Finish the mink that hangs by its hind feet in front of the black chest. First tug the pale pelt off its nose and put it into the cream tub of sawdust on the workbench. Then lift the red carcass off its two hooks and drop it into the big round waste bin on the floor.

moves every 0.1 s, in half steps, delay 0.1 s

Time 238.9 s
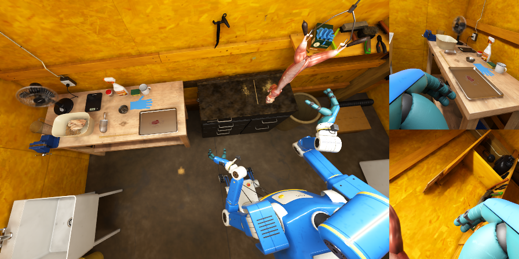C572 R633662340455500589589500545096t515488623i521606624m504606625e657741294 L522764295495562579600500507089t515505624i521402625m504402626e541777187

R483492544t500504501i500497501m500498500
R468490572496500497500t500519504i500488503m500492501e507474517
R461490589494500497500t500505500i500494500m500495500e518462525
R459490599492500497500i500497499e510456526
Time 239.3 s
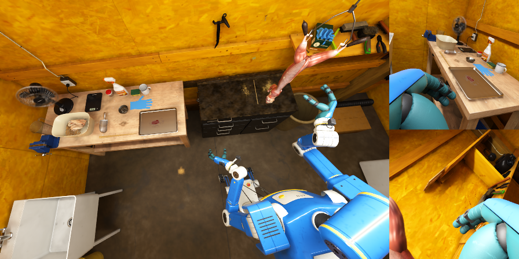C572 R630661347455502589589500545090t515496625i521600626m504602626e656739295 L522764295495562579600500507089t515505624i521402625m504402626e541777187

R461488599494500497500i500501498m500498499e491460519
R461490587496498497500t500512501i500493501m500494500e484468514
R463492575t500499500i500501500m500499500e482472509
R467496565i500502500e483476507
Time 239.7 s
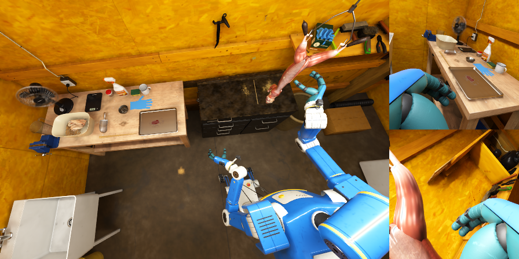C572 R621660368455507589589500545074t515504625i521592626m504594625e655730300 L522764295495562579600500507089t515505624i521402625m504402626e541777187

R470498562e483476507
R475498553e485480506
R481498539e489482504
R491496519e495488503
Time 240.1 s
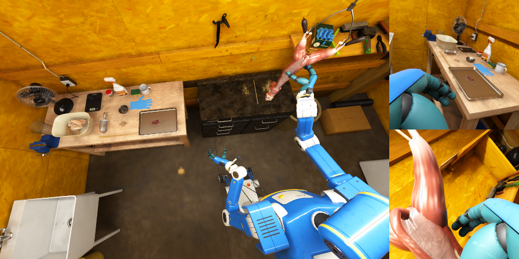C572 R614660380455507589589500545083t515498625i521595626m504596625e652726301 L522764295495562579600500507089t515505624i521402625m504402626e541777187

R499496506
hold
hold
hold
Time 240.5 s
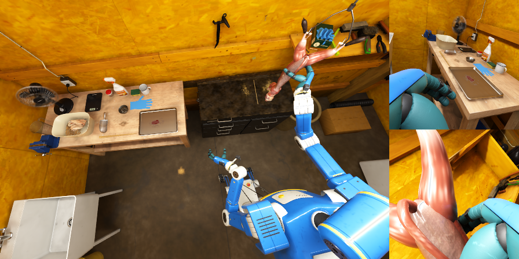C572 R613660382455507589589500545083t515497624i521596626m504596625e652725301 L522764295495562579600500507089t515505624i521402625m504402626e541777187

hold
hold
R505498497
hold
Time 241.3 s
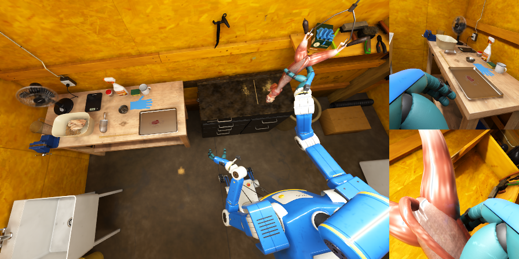C572 R614660382455507589589500545083t515497624i521596626m504596625e652725301 L522764295495562579600500507089t515505624i521402625m504402626e541777187

hold
Rt500504500i500496500m500495500
Rt500504500i500496500m500495500
Rt500504500i500496500m500495500
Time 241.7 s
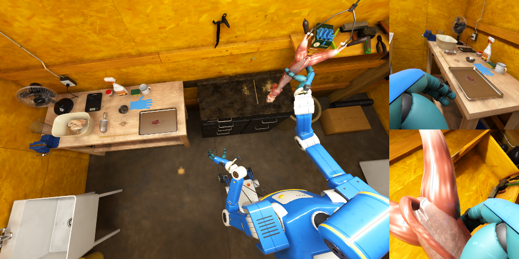C572 R614660382455507589589500545072t515503625i521590626m504589625e652725301 L522764295495562579600500507089t515505624i521402625m504402626e541777187

Rt500504500i500496500m500495500
Rt500504500i500496500m500495500
Rt500504500i500496500m500495500
Rt500504500i500496500m500495500
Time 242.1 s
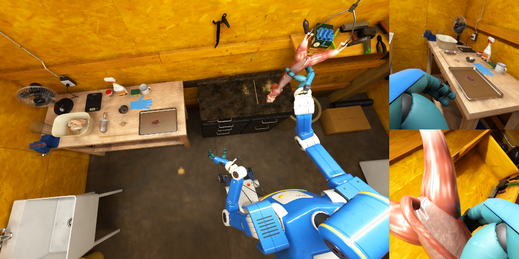C572 R614660382455507589589500545063t515507625i521586626m504584625e652725301 L522764295495562579600500507089t515505624i521402625m504402626e541777187

Rt500504500i500496500m500495500
Rt500504500i500496500m500495500
Rt500504500i500495500m500495500
Rt500504500i500495500m500495500
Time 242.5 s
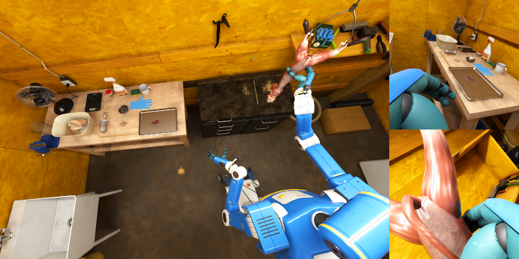C572 R614660382455507589589500545053t515512624i521581626m504578625e652725301 L522764295495562579600500507089t515505624i521402625m504402626e541777187

Rt500499500i500495500m499500500
Ri500494500m500501500
Ri500494500
Rt500501500i500499500m500499500
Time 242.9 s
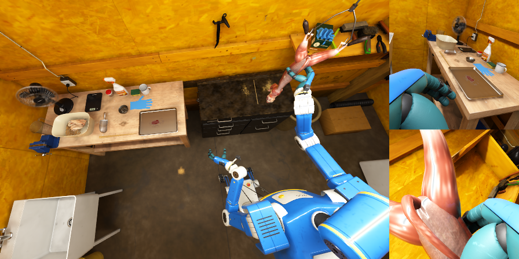C572 R614660382455507589589500545049t515511624i521574626m504577626e652725301 L522764295495562579600500507089t515505624i521402625m504402626e541777187

Rt501515499i500493499m500495499
Rt502530494i500484495m500490497
Rt503540488i499474492m500486496
Ri499475492m500486496
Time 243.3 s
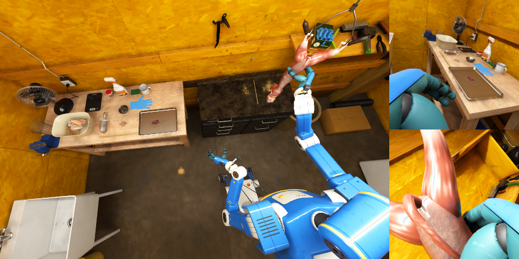C572 R614660382455507589589500545038t516520624i521571625m504574625e652725301 L522764295495562579600500507089t515505624i521402625m504402626e541777187

Rt502536488i499473491m501484495
Rt502528492i499477493m501487496
Rt502532489i499475492m500486496
Rt502531490m500487496
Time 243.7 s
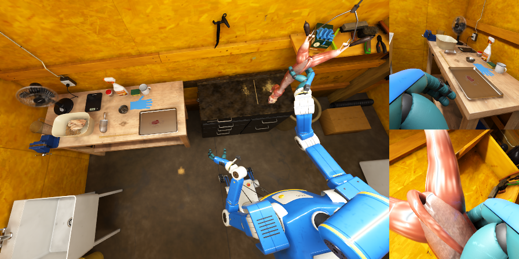C572 R614660382455506589589500545030t516524623i521569624m504570625e652725301 L522764295495562579600500507089t515505624i521402625m504402626e541777187

Rt501523494i500481495m500491497
R508498501502502498500t501525492i500479494m500490496
R523498508507504493500t500524494i499481495
R542498517516508488500t501528491i499478493m500489496
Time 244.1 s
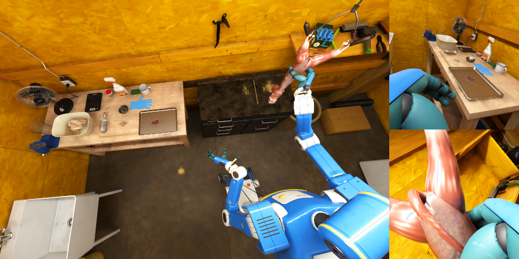C572 R615660383456505590590498544032t516523623i521569624m504570625e653726301 L522764295495562579600500507089t515505624i521402625m504402626e541777187

R559498524523510484500t501532489i499476492m501488495
R568498528527512482500t501533489i500475492
R570494532528510480500e567518499
R571490536530506481500e571512500
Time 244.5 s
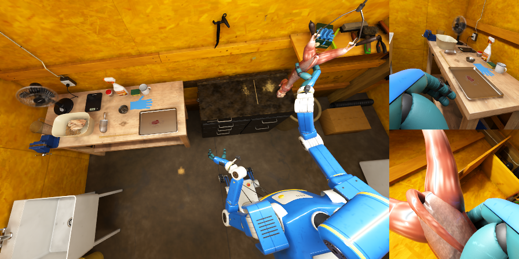C572 R626659388462495593591482536031t517523623i521568624m505569624e663730301 L522764295495562579600500506089t515505624i521402625m504402626e541777187

R570486540530502479500m500489496e573506498
R567482537528500480500e565500499
R552478529521500483500
R537476520514500490500
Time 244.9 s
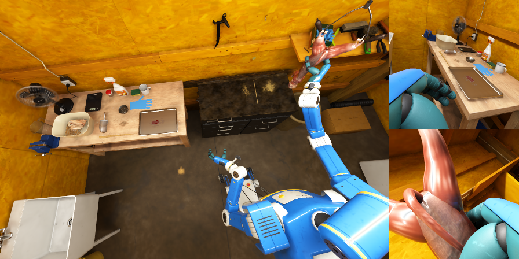C572 R638656396462485591589466531029t518524623i522568624m504568624e675730301 L522764295495562579600500507089t515505624i521402625m504402626e541777187

R520474513
R513470508
R508468503
R508464501
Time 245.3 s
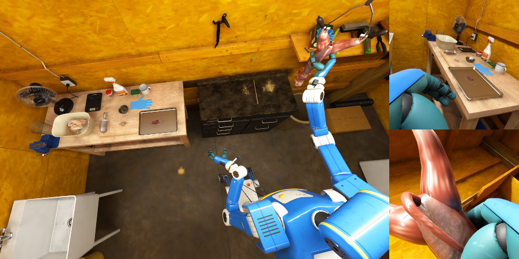C572 R642653400462483591588464530029t514524623i522568624m504568624e677727302 L522764296495562578600500507089t515505624i521402625m504402626e541777187

R510464504
R511464506498500498500
R511468508496500499500
R509472506496500501500
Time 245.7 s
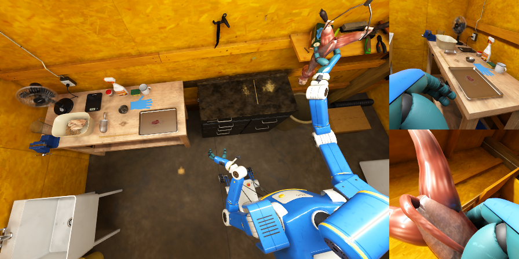C572 R643648402462483591588464530029t514524623i522568624m504568624e676724303 L522764295495562579600500507089t515505624i521402625m504402626e541777186

R504478501
hold
hold
R498492489498500498500
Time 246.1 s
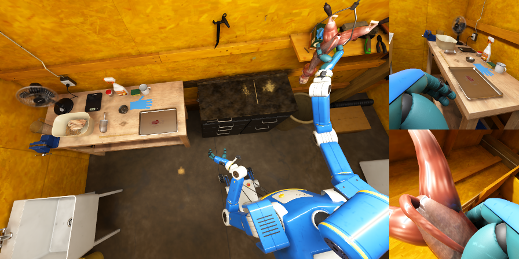C572 R644646403462484591589466531029t514524623i522568624m504568624e676721304 L522764295495562578600500507089t515505624i521402625m504402626e541777186

hold
hold
R499492494501500496500t505531489
hold
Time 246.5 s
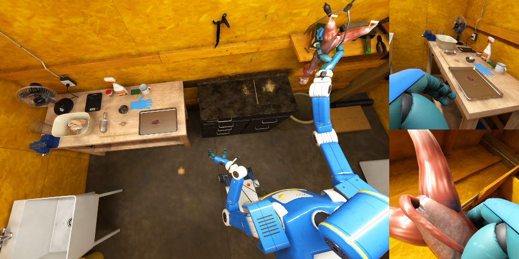C572 R644646403462485591589466531029t514524623i522568624m504568624e676721304 L522764295495562579600500507089t515505624i521402625m504402626e541777186

R501494492
R504500488498500500500
R511512484494500501500
R522528477489500504500e518522491
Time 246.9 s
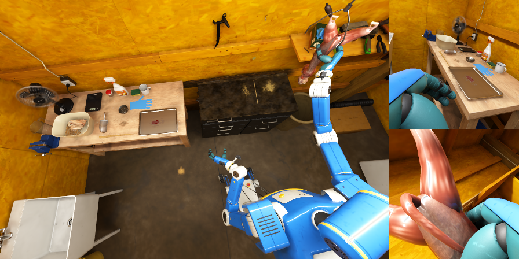C572 R645648402462486591589467532028t514524623i522568624m504567624e676723304 L522764295495562578600500507089t515505624i521402625m504402626e541777186

R531546471487500508500e525536484
R539564462484500510500e531552475
R540576452482500511500e532560469
R532580440480500511500t506531489e531564462
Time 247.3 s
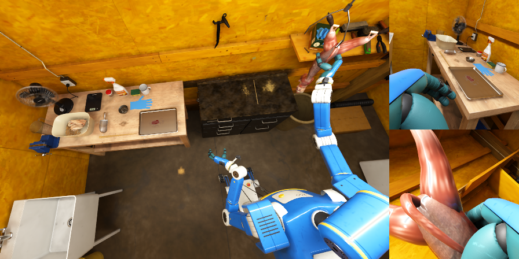C572 R651659398463491592591475534028t514524623i522568624m504567624e680729301 L522764295495562578600500506089t515505624i521402625m504402626e541777186

R517580432482498509500e525566460
R499578421485496508500e518568454
R486576413487496508500e510570449
R479574407487494506500e507566446
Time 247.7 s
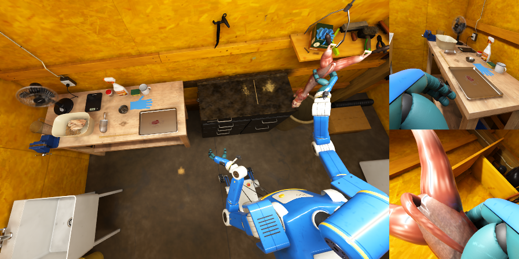C572 R654676385462498592591486538028t515524623i522568624m504568624e685742293 L523764295495562578600500507089t515505624i521402625m504402626e541777187

R475574407487494506500e505566444
R475574407487494506500e505562442
R475576407489494506500e503560436
R476576411489494504500e503558430
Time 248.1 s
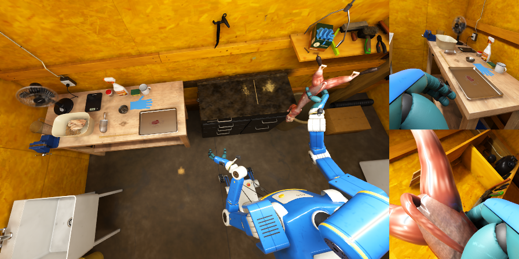C572 R650691368458503591591493542028t515524623i522568624m504567624e687755281 L522764295495562579600500507089t515505624i521402625m504402626e541777186

R478582413489494504500e507558422
R479586419489492502500e514554415
R481592428491492503500e522550406
R482598436494490499500e527544399
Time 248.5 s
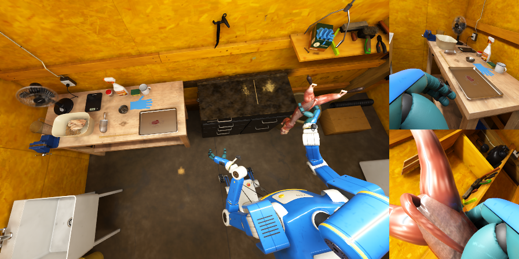C572 R646711351454506588588499547028t515524623i522568624m504568624e689769261 L522764295495562579600500507089t515505624i521402625m504402626e541777187

R483602442494490499500e532536394
R485604445494488499500e536526392
R486606447496488499500e536516392
R488606447496488497500e533510396
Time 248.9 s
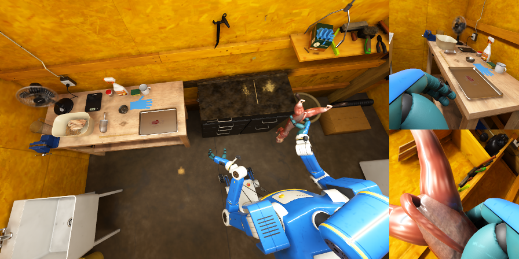C572 R643732341447508585585500553028t515524622i522568624m504568624e696775239 L522764295495562579600500506089t515505624i521402625m504402626e541777187

R488604449496488497500e528504403
R488604449496488497500t507531489e523498409
R487596453496490497500e517496420
R488582460494492497500e512494437
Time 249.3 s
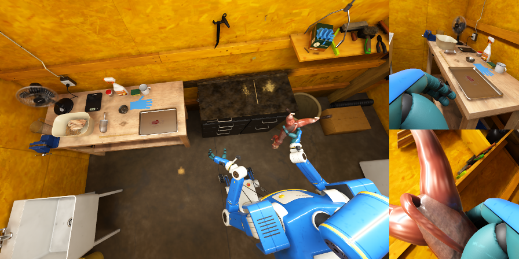C572 R640750333442509581581499558028t515524623i522568624m504568624e699775224 L522764295495562579600500507089t515505624i521402625m504402626e541777187

R491564466496492499500e507494455
R494542477496494499500e507496471
R497524483e505496485
Re503498496
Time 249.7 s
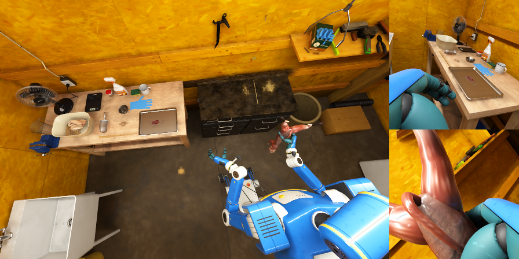C572 R638763328438510578578500562028t516524623i522568624m505568624e700774213 L522764295495562579600500507089t515505624i521402625m504402626e541777187

hold
hold
R501494496
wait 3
R499494494
hold
hold
R499494494
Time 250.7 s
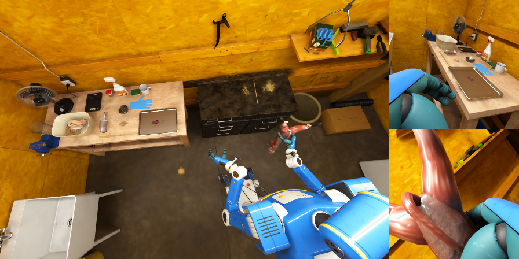C572 R638764327438510578578500562028t516524623i522568624m505568624e700774212 L522764295495562579600500507089t515505624i521402625m504402626e541777187

hold
hold
B501498500
B504494499
B507488497
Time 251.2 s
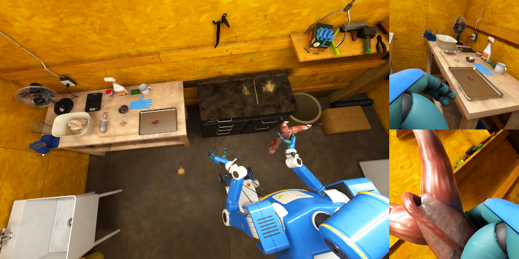C572 R639763328438510578578500562028t516524623i522568624m505568624e701774213 L523764296495562579600500506089t515505624i521402625m504402626e541777188

B510481495
B514475494
B518469493
B521465492
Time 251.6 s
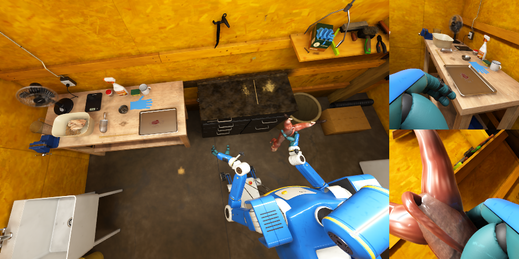C572 R649763335440510579580500561028t516524623i522568624m505568624e710774219 L532765304496562579600500505089t515505624i521402625m504402626e550777197

B523459491
B526455490
B529450489
B530447488
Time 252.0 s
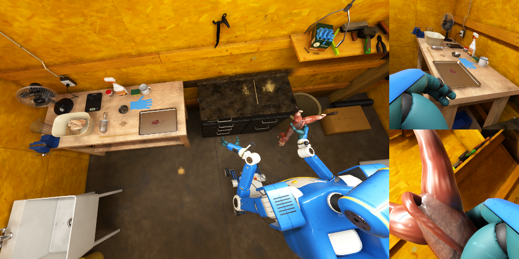C572 R666763346442510581581500559028t516524623i522568624m505568624e722774227 L549764319498562579600500502089t515505624i521402625m504402626e561777208

B531444487
R503494496 B534440486
B536438486
B536436486
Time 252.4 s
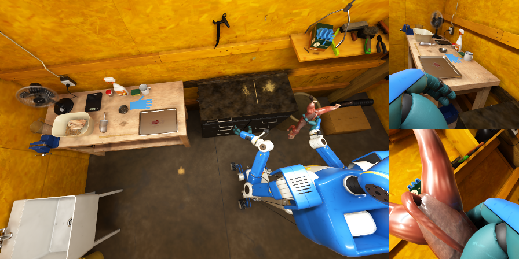C572 R692763363445510583583500556028t516524623i522568624m505568624e743774242 L574764340501562579600500498089t515505624i521402625m504402626e582777228

B537434486
B538434485
B537435485
B537434485
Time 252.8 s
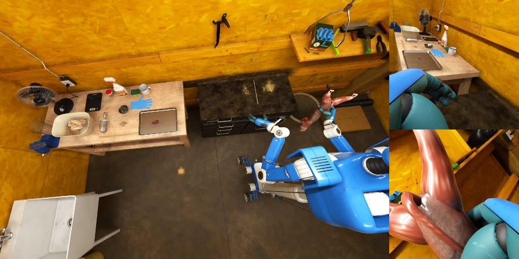C572 R727764383449510585586500552028t516524623i522568624m505568624e774774261 L608764366505562579600500494089t515505624i521402625m504402626e613777256

B537435485
B536438486
B535439486
B533441487
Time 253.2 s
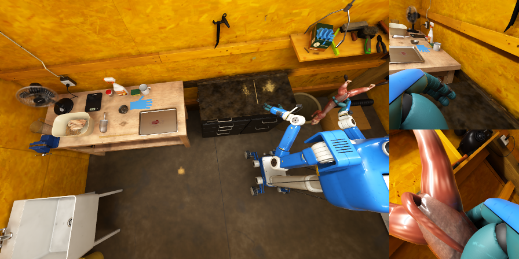C572 R754764397452510587587500548028t516524623i522568624m505568624e793774271 L635764384508562578600500490089t515505624i521402625m504402626e632777272

B531445488
B529449488
B527452489
B524458490
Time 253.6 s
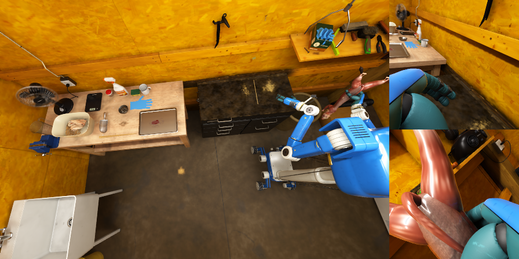C572 R781764409455510589589500545028t516524623i522568624m505568624e816774283 L662764401510562578599500486089t515505624i521402625m504402626e655777289

B522463492
Rt507531489m500489495 B519468493
B515473494
B512478495
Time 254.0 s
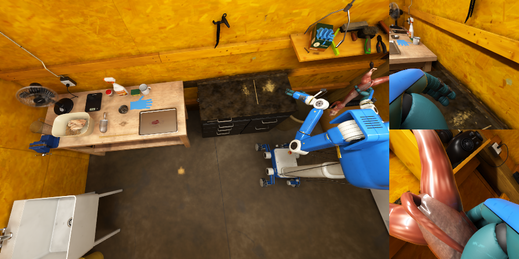C572 R799764417457510590590500543028t516524623i522568624m505567624e832774290 L679764411512562578599500484089t515505624i521402625m504402626e671777300

B509485496
B506491498
hold
hold
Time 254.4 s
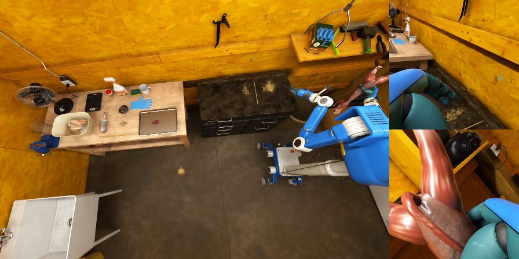C572 R806764420458510590591500542028t516524623i522568624m505567624e839774294 L686764415513562578599500483089t515505624i521402625m504402626e678777305

hold
hold
hold
hold
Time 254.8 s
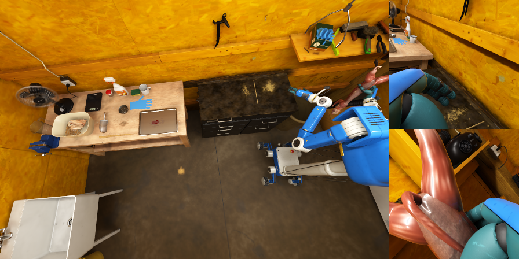C572 R805763420458510590591500542028t517524623i522568624m505567624e839774294 L685764415513562578599500483089t515505624i521402625m504402626e678777305

hold
hold
hold
hold
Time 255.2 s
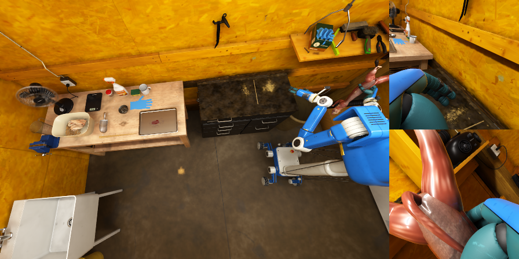C572 R805764420458510590591500542028t516524623i522568624m505567624e839774294 L685764415513562578599500483089t515505624i521402625m504402626e678777305

hold
R499496496 L499500496
R499504496e500510502 L499508496e500510500
R501516496e500522502 L499518496e500522502
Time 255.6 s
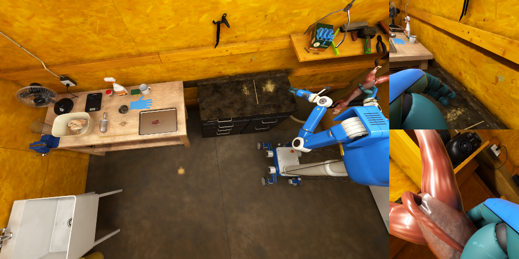C572 R805764420458510590591500542028t517524623i522568624m505567624e839774294 L685765415513562578599500483089t515505624i521402625m504402626e678777305

R499526496e502534502 L499528496e499534504
R499532496e504540503 L498534498e499542504
R499542496e504544503 L498544498e500546500
R499552496e502548500 L499554496e501548494
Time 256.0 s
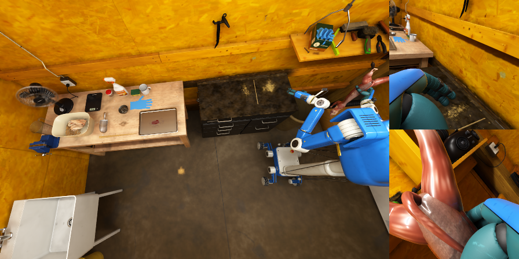C572 R805770420458510590591500542028t517524623i522568624m505567624e838780293 L685771415513562578599500483089t515505624i521402625m504402626e678782305

R499554496e500548500 L499556496e501548492
R499546496e502546500 L501550496e503548496
R499540496e504546503 L501544496e502546500
R501540496e504546503 L499544496e500546500
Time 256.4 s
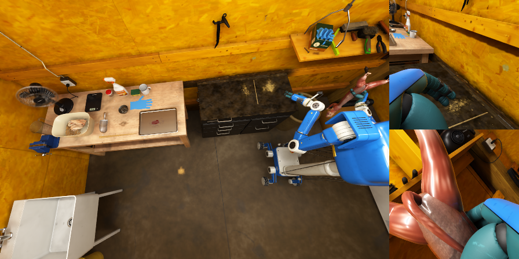C572 R805781420458510590591500542028t517524623i522568624m505567624e838789293 L685782415513562578599500483089t515505624i521402625m504402626e678792304

R501542496e504546503 L499544496e500546500
R499540496e504546503 L499542496e500546502
R499540496e504546503 L499542496e500546502
R499538496e505546505 L499542496e500546502
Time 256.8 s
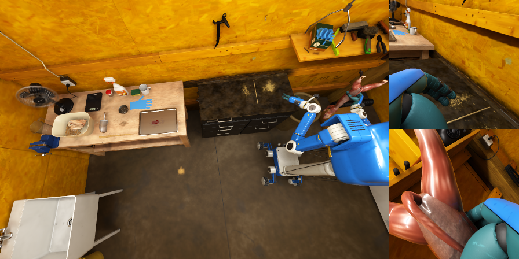C572 R805790420458510590591500542028t516524623i522568624m505567624e838798293 L685791415513562578599500483089t515505624i521402625m504402626e678801304

R498542498e504546503 L499544496e500546500
R498540498e505546505 L501542496e500546502
R499538496e506546503 L500540498e500546502
R501540496e506546503 L498542498e500546502
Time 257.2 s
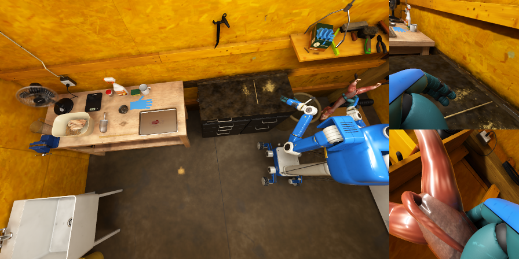C572 R805799420458510590591500542028t516524623i522568624m505567624e838807293 L685800415513562578599500483089t515505624i521402625m504402626e678809304

R501540496e504546503 L498542498e500546502
R501540496e504546503 L499544496e500546500
R499540496e504546503 L499544496e500546500
R499540496e504546503 L499544496e500546500
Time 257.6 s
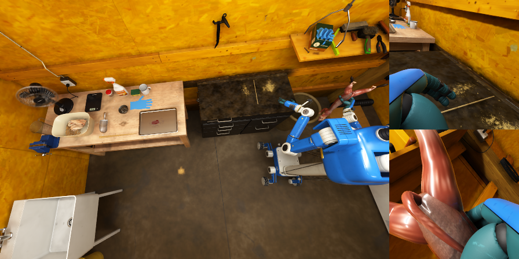C572 R805809420458510590591500542028t516524623i522568624m505567624e838818293 L685810415513562578599500483089t515505624i521402625m504402626e678821304

R499540496e504546503 L499542496e502546502
R499540496e504546503 L501542496e502548502
R499542496e504546503 L500544498e502548502
R498542498e504546503 L500544498e500548502
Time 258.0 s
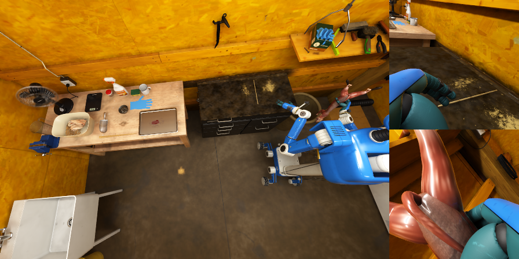C572 R805818420458510590591500542028t516524623i522568624m505567624e838827293 L685819415513562578599500483089t515505624i521402625m504402626e678830304

R498540498e506546503 L498542498e500546502
R500536498e505544505 L499540496e500546502
R501532496e507544505 L499534496e499546506
R501524496t505531490i498477493e509540506 L499526496e499542508
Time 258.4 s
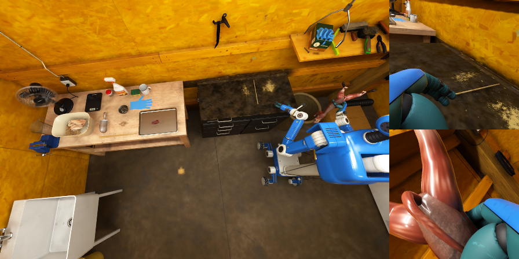C572 R805825420458510590591500542028t517524623i522568624m505567624e838834293 L685826415513562578599500483089t515505624i521402625m504402626e678836304

R499512496e507526505 L498514498e499528508
Re504512503 L498506498
hold
hold
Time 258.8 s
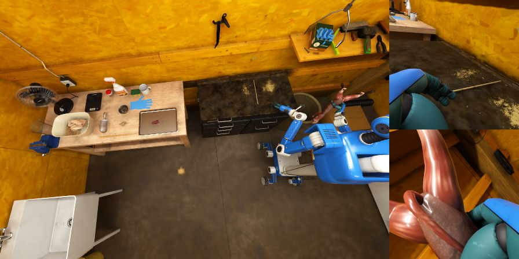C572 R805828420458510590591500542028t516524623i520568624m504567624e838840293 L685829415513562578599500483089t515505624i521402625m504402626e678842306

hold
hold
R502500511498498500500
R504504527496496499500e517500531
R507510556496490497500e531498558
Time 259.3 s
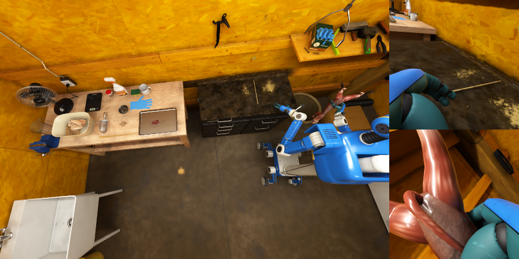C572 R805829421457510590590500543028t516524623i520568624m504567624e839840296 L685829415513562578599500483089t515505624i521402625m504402626e678842305

R511516581496486497500e540496580
R516522602494482497500e529496592
R518524610494482497500e519496594
R517530604494484497500e515492592
